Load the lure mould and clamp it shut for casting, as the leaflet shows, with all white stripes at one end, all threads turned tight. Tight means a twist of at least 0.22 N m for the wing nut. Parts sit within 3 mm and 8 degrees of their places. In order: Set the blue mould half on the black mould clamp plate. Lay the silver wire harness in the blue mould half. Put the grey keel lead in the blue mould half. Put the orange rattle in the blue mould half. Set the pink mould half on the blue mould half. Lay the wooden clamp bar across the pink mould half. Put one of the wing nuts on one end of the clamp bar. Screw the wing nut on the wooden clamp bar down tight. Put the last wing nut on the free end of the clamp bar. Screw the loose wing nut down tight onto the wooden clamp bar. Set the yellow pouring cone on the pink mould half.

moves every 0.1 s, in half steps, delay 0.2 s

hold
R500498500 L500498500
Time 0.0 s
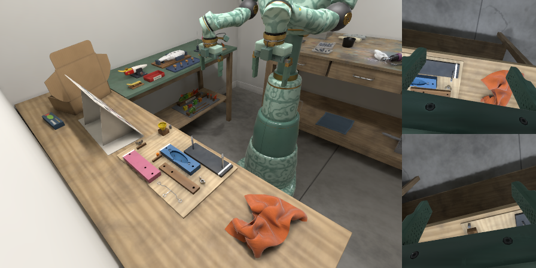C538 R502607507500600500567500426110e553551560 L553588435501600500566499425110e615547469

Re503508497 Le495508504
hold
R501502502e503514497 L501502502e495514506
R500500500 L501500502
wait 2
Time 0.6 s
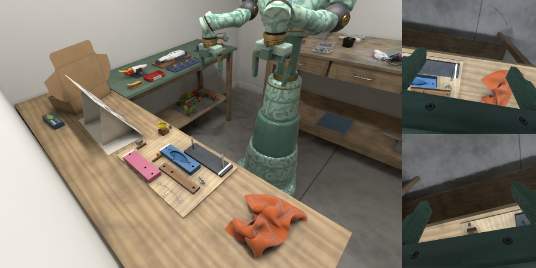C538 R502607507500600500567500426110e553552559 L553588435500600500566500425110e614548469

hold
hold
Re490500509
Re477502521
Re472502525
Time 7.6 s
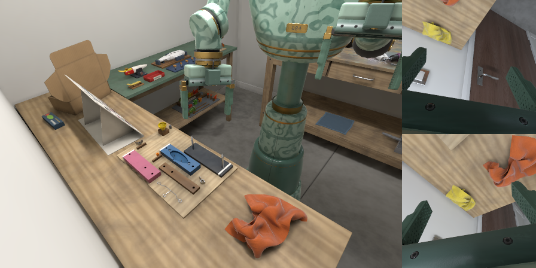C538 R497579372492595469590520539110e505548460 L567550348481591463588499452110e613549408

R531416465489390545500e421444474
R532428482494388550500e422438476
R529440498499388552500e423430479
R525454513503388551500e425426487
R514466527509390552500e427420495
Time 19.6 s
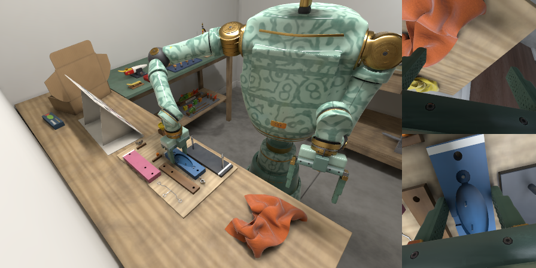C538 R463662417500600500570500571058e449577481 L567635348480591463588499452110e611636406

R500484500
R500468500500498500500
R504454499500490500500
R510450499500476500500
R518458497500458500500
R524470495499442498500
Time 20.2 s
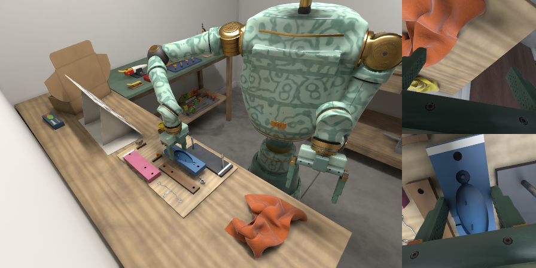C538 R464655417500600500566500575058e448575482 L567635348481591463588499452110e611636406

R530478495499430498500e499492490
R530478495498424499500
R532476495498422501500
R532478495500422500500
R532478495499422498500
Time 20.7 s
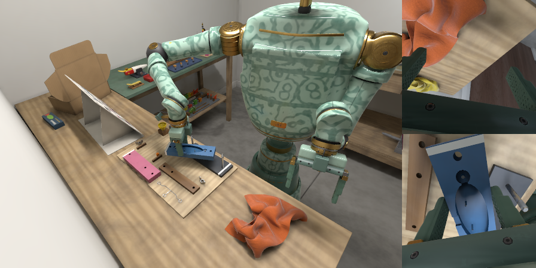C538 R470648416500600500514500599058e448573482 L567635348480591463588499452110e612636406

R532478495499422498500
R530476495499422498500
R532476495500422500500
R532478495500422500500
R530478495499424498500
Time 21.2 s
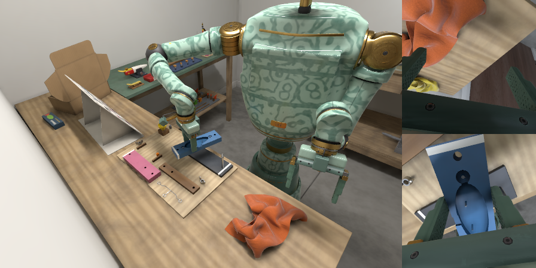C538 R478642414500600500445500584058e448573478 L567635348481591463588499452110e612636406

R530478495499424498500
R532480495499422498500e500494479
R532484497500422500500
R532488497500422500500
R530494495499424498500
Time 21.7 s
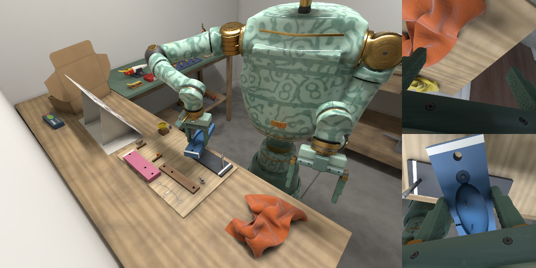C538 R486638413500600500404500528058e448573474 L567635348480591463588499452110e612636406

R530498495501424498500
R530498495500422500500
R532498495500424500500
R529498498499432498500
R525498499499442498500
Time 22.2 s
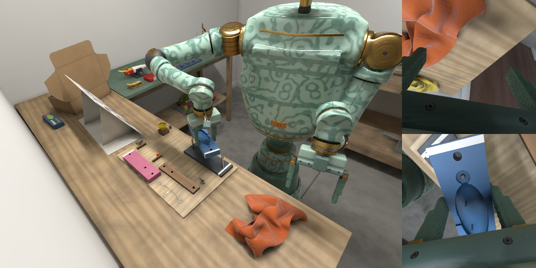C538 R494637411500600500409500459058e449575468 L567635348481591463588499452110e612636406

R515504500500462500500
R508512500501480502500
R504510499
hold
hold
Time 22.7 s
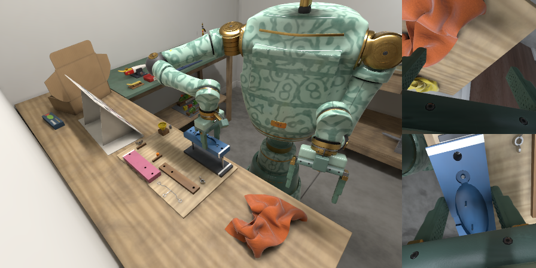C538 R498639411500600500431500428058e450578464 L567635348480591463588499452110e612636406

R501498502500500500500
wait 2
R500500500
R500504500
R500508500
R501508502
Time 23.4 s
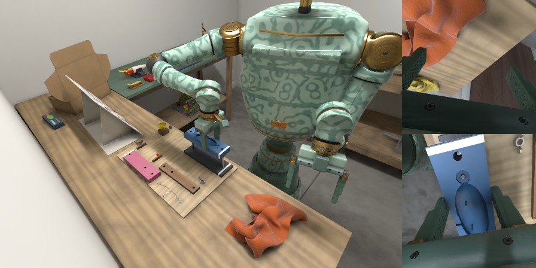C538 R498639411500600500430500428058e450578464 L567635348480591463588499452110e612636406

R501504502
hold
R500498500
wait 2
R500502500502498499500
R500506500503498497500
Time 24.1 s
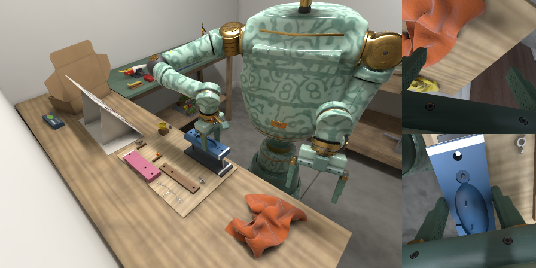C538 R498641411500600500430500428058e450579464 L567635348480591463588499452110e612636406

R498510499503500497500
R498510499503500497500
R499508498
R499508498
R498510499
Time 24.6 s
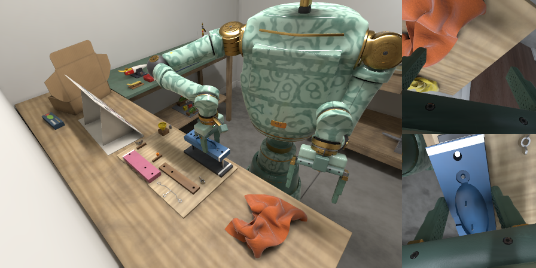C538 R498643411503600503430504428058e450580464 L567635348480591463588499452110e612636406

R498510499
hold
hold
hold
R499504498497498503500
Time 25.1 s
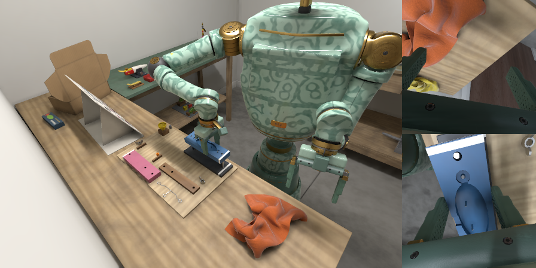C538 R498645411503600503430504428058e451582464 L567635348480591463588499452110e612636406

R499512498495498506500
R500524500495498506500
R500536500497498503500
R500544500
R500542500
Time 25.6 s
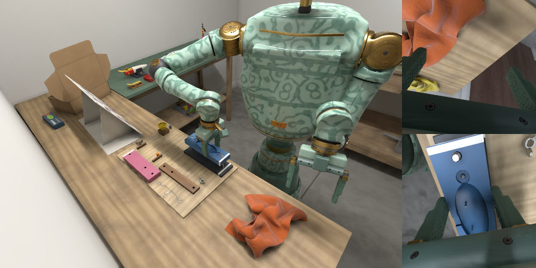C538 R498649411500600501430501428058e451583464 L567635348480591463588499452110e612636406

R500532500
R500520500
R500510500
R500506500
hold
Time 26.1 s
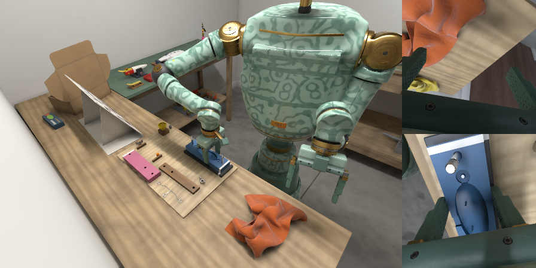C538 R498658411500600500430500428058e453588464 L567635348480591463588499452110e612636406

hold
hold
R500498500500500500500
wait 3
R500500500500500500516
hold
hold
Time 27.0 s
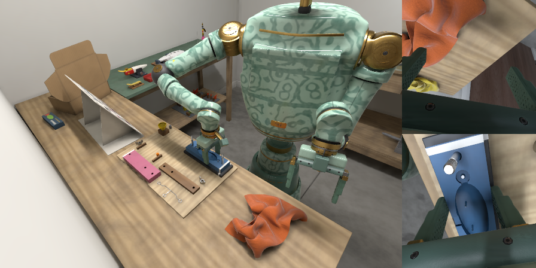C538 R498659411500600500430500429058e453589465 L567635348480591463588499452110e612636406

hold
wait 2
R499486498
R494474493501506502500
R475472480501524502500
R457480463500546500460
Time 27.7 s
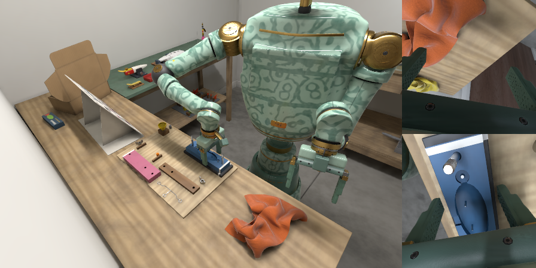C538 R498658411500600500430500429074e453588465 L567635348480591463588499452110e612636406

R436490446502566499460
R424498435502580501460
R418502429501588502482
R418504429499590502500
R416506429499590502500
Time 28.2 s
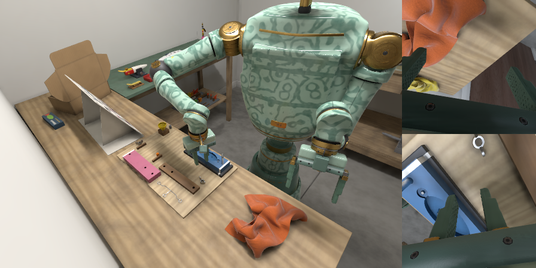C538 R486654400500600501406500466017e452585462 L567635348480591463588499452110e612636406

R416506429499588502500
R422506434499582502500
R430506440499574502500
R449504455499554502500
R469502472499534502500
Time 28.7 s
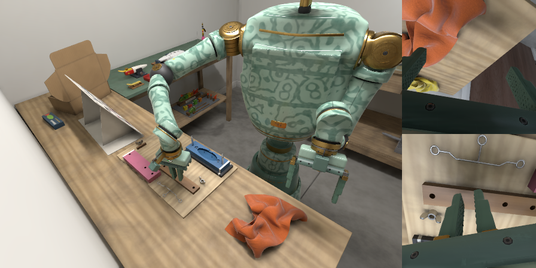C538 R464655382500600501410500544016e455584451 L567635348481591463588499452110e612636406

R486500488499516502500
hold
hold
hold
R501512502500500500500
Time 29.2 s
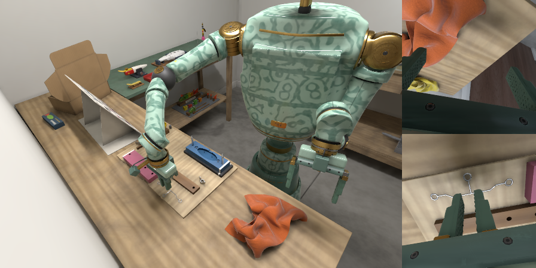C538 R456655375499600500426499568016e458585446 L567635348480591463588499452110e612636406

R501524504500502500500
R501536504
R501542504500502500500
R502536501
R501522502
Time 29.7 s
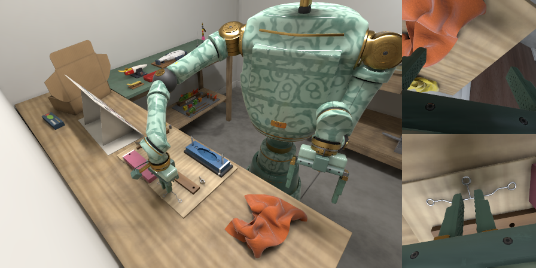C538 R456661376500600500427499568016e458587445 L567635348480591463588499452110e612636406

R500508500
R501508502500500500484
hold
hold
hold
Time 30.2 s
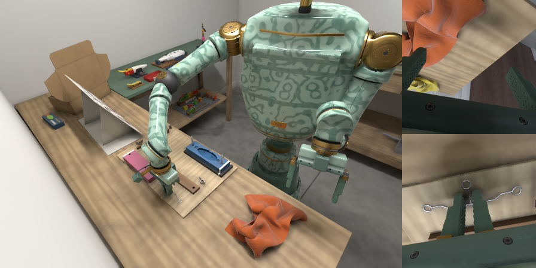C538 R456664376500600500427500569000e460589445 L568635348480591463588499452110e612636406

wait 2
R501504502
R501498502500500500516
hold
R498498501
hold
R500498500
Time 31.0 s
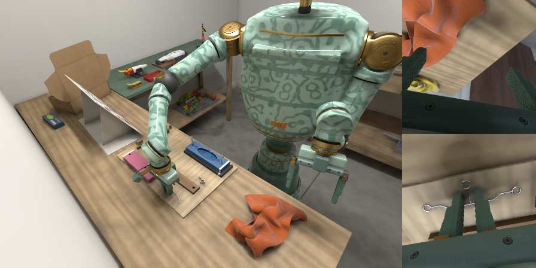C538 R456664376500600500427500569016e459589445 L567635348481591463588499452110e612636406

R500502500
R501508502
hold
hold
R500502500500500500484
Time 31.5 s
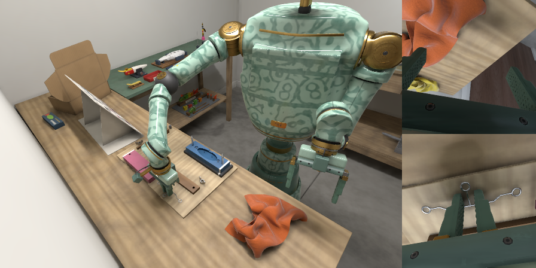C538 R456665376500600500427500569016e460589445 L567635348480591463588499452110e612636406

hold
hold
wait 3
R501486502
R501470502502502499500
R506458507500516500500e486472508
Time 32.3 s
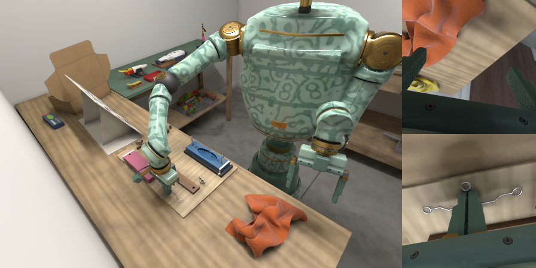C538 R456665376500600500427500569001e460589445 L567635348480591463588499452110e612636406

R515458516500534500500
R525464528500558500500
R532472536502578499500
R537476541502590499500
R538476543501594502500
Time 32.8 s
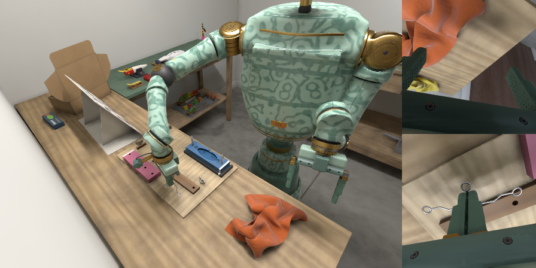C538 R460656380500600500452500588001e456584449 L567635348480591463588499452110e612636406

R540476544501594502500
R540476544500594500500
R540476544501594498500
R539478545502594499500
R538476543502596499500
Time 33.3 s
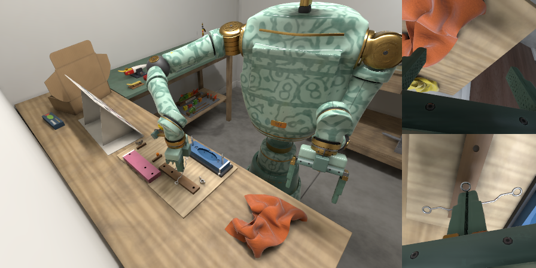C538 R470650391499600500533501594001e451579458 L567635348480591463588499452110e612636406

R540478542500596500500e491474519
R540476542500594500500
R539476545502594499500
R540478544502594499500
R540482542502596499500
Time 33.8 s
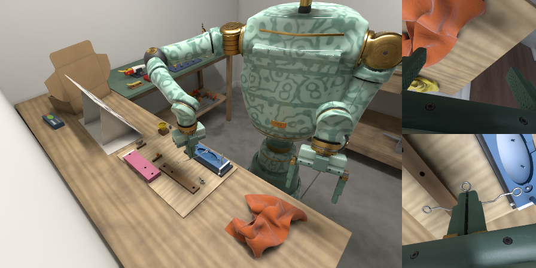C538 R480644402499600500593501537001e449573464 L567635348480591463588499452110e612636406

R540486542500596500500
R538492543500592500500
R532504538500580500500
R526518530502566499500
R518542520502546499500
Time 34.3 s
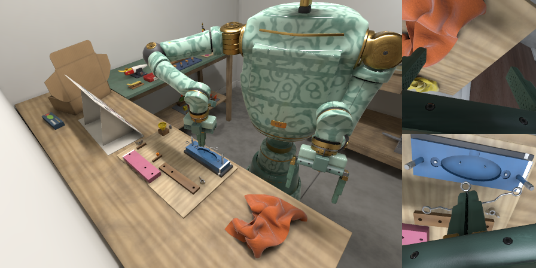C538 R490641413499600500590500456001e448569469 L567635348480591463588499452110e612636406

R514560512500528500500
R509554508499514498500
R504536505499508498500
R501516502
hold
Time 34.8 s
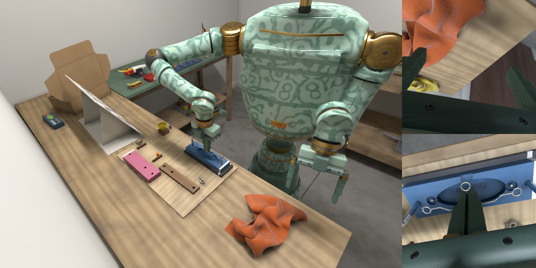C538 R494652417500600500572500431001e449575468 L567635348480591463588499452110e612636406

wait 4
R502502499
R501504498
R501506498
R500508500
R500510500
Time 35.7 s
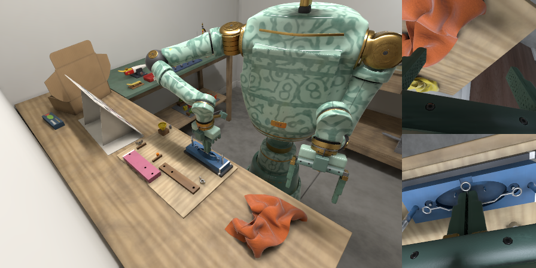C538 R494654417500600500572500430001e449576468 L567635348480591463588499452110e612636406

R500510500
R501508502
R501508502
R500510500
R502508499
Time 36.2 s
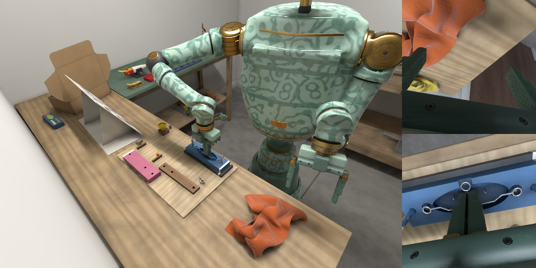C538 R494656417500600500572500430001e449577468 L567635348480591463588499452110e612636406

R502504499
hold
hold
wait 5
R501500502500500500511
hold
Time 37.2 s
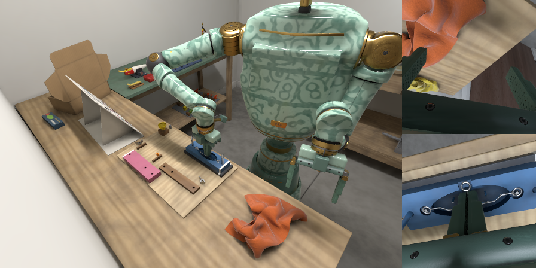C538 R494658417500600500572500430001e449578467 L567635348480591463588499452110e612636406

hold
R500498500
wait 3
R499486502
R495468506
R486444517501498502500
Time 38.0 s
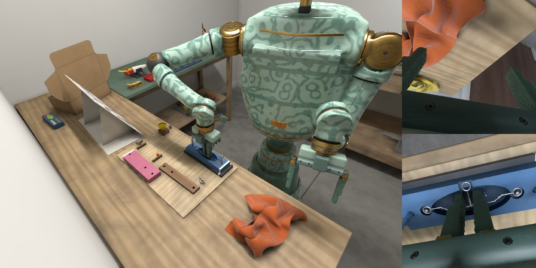C538 R494658417500600500572500430012e449578468 L567635348480591463588499452110e612636406

R474430533501496502514
R459434552500494500500
R447448566500492500500
R438470577500490500500
R435488582500490500500
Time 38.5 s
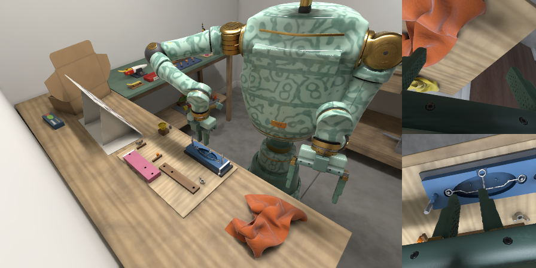C538 R489644423500600500573500432026e447570479 L567635348480591463588499452110e612636406

R434502585502490499500
R432508585502490501500
R432514585501490502500
R434518585500490500500
R433520583500490500500e550486577
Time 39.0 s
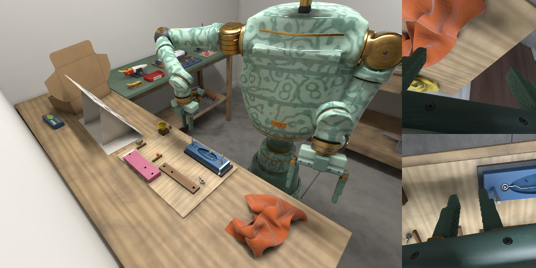C538 R472641444500600500579500439026e454564511 L567635348480591463588499452110e612636406

R432520581501488502500e549492567
R434520580501488502500
R439518575502490499500
R455518558502494499500
R470516538501496502500
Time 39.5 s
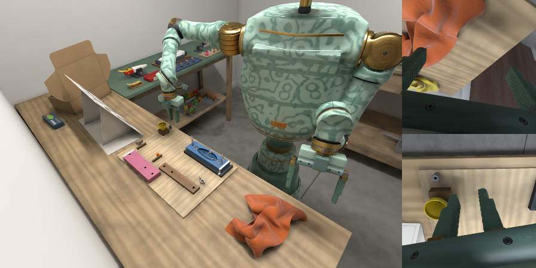C538 R454647466500600499585500447026e467560530 L567635348480591463588499452110e612636406

R485518519
R495520506500498500500
R500514500
hold
hold
